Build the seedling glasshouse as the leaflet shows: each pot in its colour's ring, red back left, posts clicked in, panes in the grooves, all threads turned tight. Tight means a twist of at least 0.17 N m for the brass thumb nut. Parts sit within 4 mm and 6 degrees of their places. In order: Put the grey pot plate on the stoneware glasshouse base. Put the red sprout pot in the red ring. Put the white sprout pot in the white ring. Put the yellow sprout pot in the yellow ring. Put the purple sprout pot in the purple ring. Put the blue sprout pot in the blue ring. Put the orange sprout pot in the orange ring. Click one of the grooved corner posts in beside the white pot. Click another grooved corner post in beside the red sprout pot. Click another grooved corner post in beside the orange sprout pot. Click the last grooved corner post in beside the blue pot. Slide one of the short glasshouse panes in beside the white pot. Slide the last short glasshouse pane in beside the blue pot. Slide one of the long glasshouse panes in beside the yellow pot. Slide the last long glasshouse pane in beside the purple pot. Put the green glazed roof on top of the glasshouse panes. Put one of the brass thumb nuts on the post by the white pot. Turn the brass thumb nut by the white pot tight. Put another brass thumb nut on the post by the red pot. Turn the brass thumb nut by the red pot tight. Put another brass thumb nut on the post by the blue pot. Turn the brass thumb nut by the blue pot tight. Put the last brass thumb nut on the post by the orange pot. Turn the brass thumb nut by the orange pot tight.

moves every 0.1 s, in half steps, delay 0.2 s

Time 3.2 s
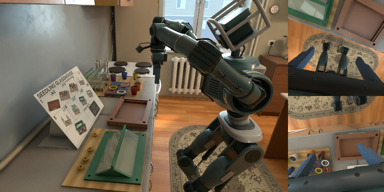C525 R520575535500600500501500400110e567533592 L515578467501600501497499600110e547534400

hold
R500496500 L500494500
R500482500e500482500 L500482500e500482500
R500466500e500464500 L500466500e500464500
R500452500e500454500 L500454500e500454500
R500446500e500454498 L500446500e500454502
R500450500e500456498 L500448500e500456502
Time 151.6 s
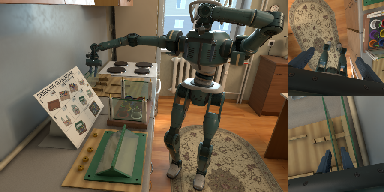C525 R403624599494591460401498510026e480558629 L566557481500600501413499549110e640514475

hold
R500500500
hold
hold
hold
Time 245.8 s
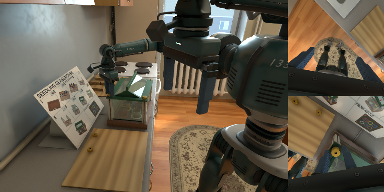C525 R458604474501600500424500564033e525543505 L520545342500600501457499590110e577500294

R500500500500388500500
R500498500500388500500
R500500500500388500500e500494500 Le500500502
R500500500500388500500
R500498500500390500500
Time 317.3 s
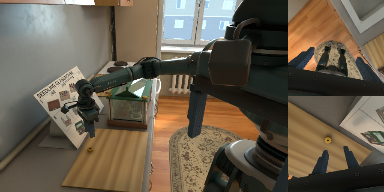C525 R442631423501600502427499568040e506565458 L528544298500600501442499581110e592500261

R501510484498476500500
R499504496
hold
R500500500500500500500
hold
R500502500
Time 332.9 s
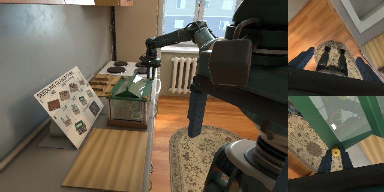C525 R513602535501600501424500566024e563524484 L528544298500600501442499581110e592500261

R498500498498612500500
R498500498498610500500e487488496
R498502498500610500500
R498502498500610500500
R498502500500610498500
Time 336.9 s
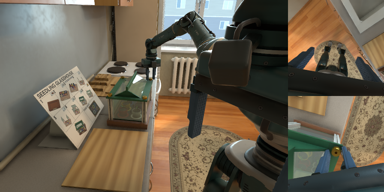C525 R513603535501600500583499555032e556517482 L528544298500600501442499581110e592500261

R500498498500390500500
R498498500500390500500
R500500500500392502500e520520507
R500500500500392500500
R500500500500392500500
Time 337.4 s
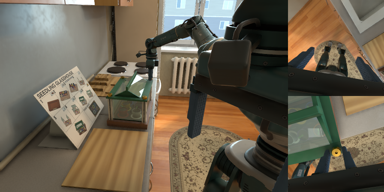C525 R513602535501600501497499600032e561522484 L528544298500600501442499581110e592500261

R500500500500390500500
R500500500500390500500
R500500500500390500500
R500498502500390500500e511520504
R500500502500390500500
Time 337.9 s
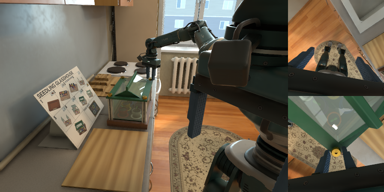C525 R513603534501600501414501551032e564526485 L528544298500600501442499581110e592500261

R500500500500392500500
R500500498500398500500
R500500500500436500500
R500500500500476500500
R498500500500496500500
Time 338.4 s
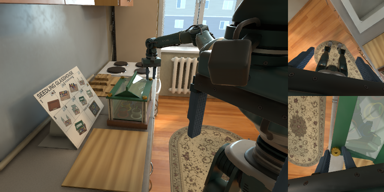C525 R513603535501600501409501459032e566529485 L528544298500600501442499581110e592500261

hold
R500500500
R500500500500504500468
R502500500500516500500
R502500500500534500500
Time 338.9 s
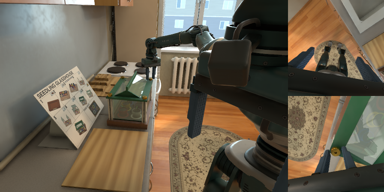C525 R513603535501600501411501455030e566529485 L528544298500600501442499581110e592500261

R502500500500566500500
R500500498500594498500e494494499
R500500498500608498500
R500500498498610500500
R500500498498610500500
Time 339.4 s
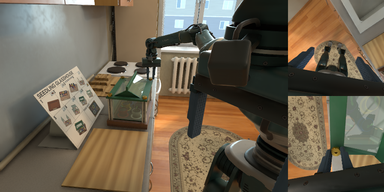C525 R513603535501600501400501510023e565527485 L528545298500600501442499581110e592500261

R500502498500610500500
R500502498500612500500
R500502498500610500500
R500502498500610498500
R500502498500610498500e487488496
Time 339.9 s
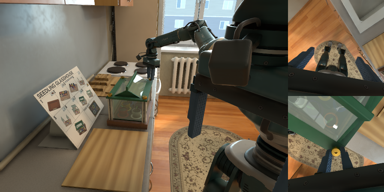C525 R513602535501600501457500590023e562522484 L528544298500600501442499581110e592500261

R500502498500610500500
R500504498500610500500
R500504498500608500500
R500504498498610500500
R500504498498612498500
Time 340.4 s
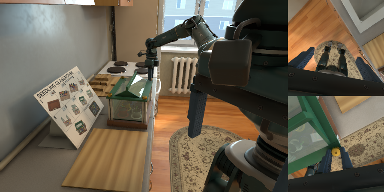C525 R513602535501600501554499584023e558518482 L528544298500600501442499581110e592500261

R502504498498610498500
R502504498500610498500e480488493
R502506498500610498500
R502506498500612498500
R502506498500610498500
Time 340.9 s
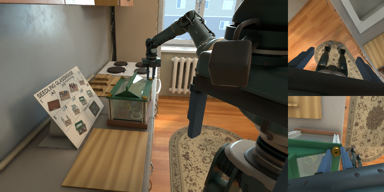C525 R513602535501600501600499498023e552514480 L528545298500600501442499581110e592500261

R502506498498610498500
R504506497498610498500
R504508497498610498500
R504508497497610496500e472498493
R504508497497610496500
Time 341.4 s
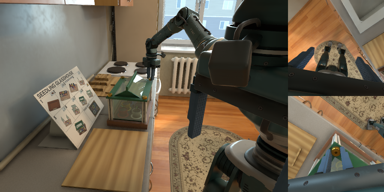C525 R512602535500600501550501414023e544510477 L528544298500600501442499581110e592500261

R504508497497606496500
R504508497498588498500
R506508497498566498510
R506508497498534498509
hold
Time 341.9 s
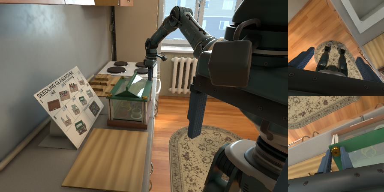C525 R513602535500600501462501407025e538509475 L528545298500600501442499581110e592500261

hold
R498498500500492500500
R498500500500456500500
R498500500500414500500
R500500500500394500500e535506514
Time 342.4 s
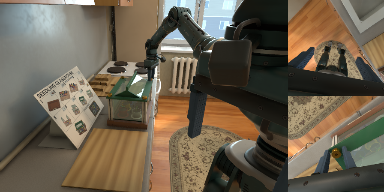C525 R513603535501600500459501409032e538510475 L528544298500600501442499581110e592500261

R500498500500392500500
R500498500500390502500
R500500500500392502500
R500500500500390500500
R498500500500392500500
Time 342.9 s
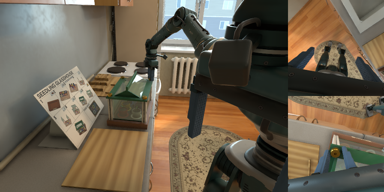C525 R513603534501600501552500415032e547511478 L528544298500600501442499581110e592500261

R498498500500390500500
R500498502500390500500
R500498500500390500500
R498500500500392502500e530518511
R500500500498390502500
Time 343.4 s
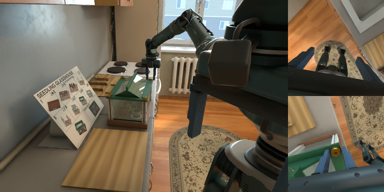C525 R513603535502600501600498499032e553515481 L528544298500600501442499581110e592500261

R500500500500392500500
R500500500500392500500
R500500500500390500500
R500498500500392502500
R500500500500392502500
